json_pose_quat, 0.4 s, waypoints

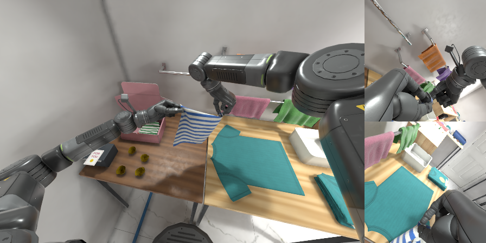R 534 -96 1082, 0 0 -100, -3 -100 0, 0, tips 16 40 122, 16 55 123, 7 45 63, -10 43 56, -22 42 51. L 478 75 1128, -18 -98 11, -98 18 0, 0, tips 13 -41 125, 17 -52 126, 6 -45 63, -10 -43 56, -22 -41 51. Base. Head 8 42. Camera 82 14 1434, 72 10 -68, 14 -99 0
{"right": {"position": [0.534, -0.096, 1.082], "rotation": [0.001, 1.000, -0.016, -0.001], "gripper": 0.000, "thumb": [0.016, 0.040, 0.122], "index": [0.016, 0.055, 0.123], "middle": [0.007, 0.045, 0.063], "ring": [-0.010, 0.043, 0.056], "little": [-0.022, 0.042, 0.051]}, "left": {"position": [0.478, 0.075, 1.128], "rotation": [0.571, 0.427, -0.514, 0.476], "gripper": 0.000, "thumb": [0.013, -0.041, 0.125], "index": [0.017, -0.052, 0.126], "middle": [0.006, -0.045, 0.063], "ring": [-0.010, -0.043, 0.056], "little": [-0.022, -0.041, 0.051]}, "base": [0.000, 0.000, 0.000], "head": [0.140, 0.735]}

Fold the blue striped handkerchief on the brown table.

{"right": {"position": [0.533, -0.095, 1.080], "rotation": [0.000, 1.000, 0.001, 0.011], "thumb": [0.016, 0.042, 0.121], "index": [0.016, 0.053, 0.123], "ring": [-0.011, 0.043, 0.056], "little": [-0.022, 0.042, 0.052]}, "left": {"rotation": [0.563, 0.436, -0.521, 0.471], "thumb": [0.016, -0.054, 0.121], "index": [0.018, -0.040, 0.122], "ring": [-0.011, -0.044, 0.055], "little": [-0.021, -0.041, 0.051]}}
